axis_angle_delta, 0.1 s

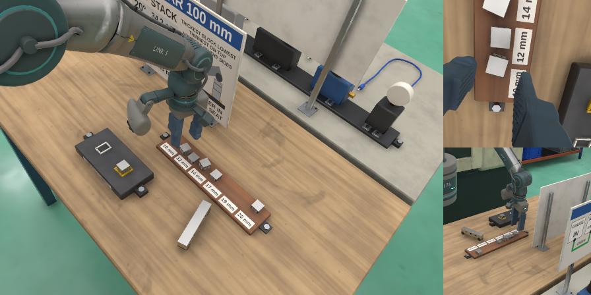R 705 -95 69, -8 4 -100, -90 42 9, 44. Camera 246 -391 742, 59 22 -78, 49 -86 12

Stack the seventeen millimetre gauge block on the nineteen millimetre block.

position: 0.3 -0.1 0.0; rotation: -0.29 -0.72 -0.63 0.8
